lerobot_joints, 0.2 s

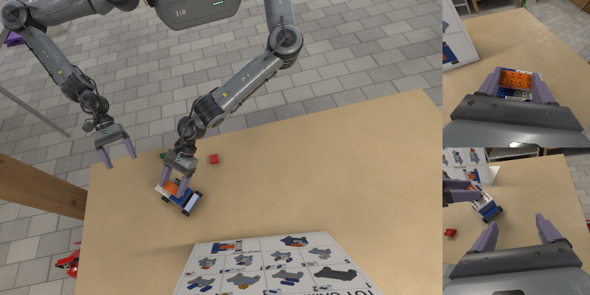R joints 39 93 -71 124 -4 -22 -94, 498 -390 140, 80 17 -57, 21 -98 0, 80. L joints 70 -1 -90 67 -23 -30 -92, 630 -221 119, 60 -55 -58, -67 -74 0, 62. Torso joints 336. Camera 899 2 785, -49 -5 -87, 17 97 -15
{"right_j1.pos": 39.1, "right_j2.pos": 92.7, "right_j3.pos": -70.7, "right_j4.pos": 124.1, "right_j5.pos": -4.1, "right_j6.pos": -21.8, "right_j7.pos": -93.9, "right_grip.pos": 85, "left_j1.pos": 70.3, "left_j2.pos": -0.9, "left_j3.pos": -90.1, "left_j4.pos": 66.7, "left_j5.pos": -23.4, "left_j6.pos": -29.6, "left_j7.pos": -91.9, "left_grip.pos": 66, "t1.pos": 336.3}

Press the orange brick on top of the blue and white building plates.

{"right_j1.pos": 39.1, "right_j2.pos": 93.1, "right_j3.pos": -70.7, "right_j4.pos": 124.6, "right_j5.pos": -4.0, "right_j6.pos": -21.9, "right_j7.pos": -93.8, "right_grip.pos": 85, "left_j1.pos": 69.4, "left_j2.pos": -1.2, "left_j3.pos": -90.7, "left_j4.pos": 65.8, "left_j5.pos": -23.8, "left_j6.pos": -29.5, "left_j7.pos": -91.8, "left_grip.pos": 56, "t1.pos": 335.1}
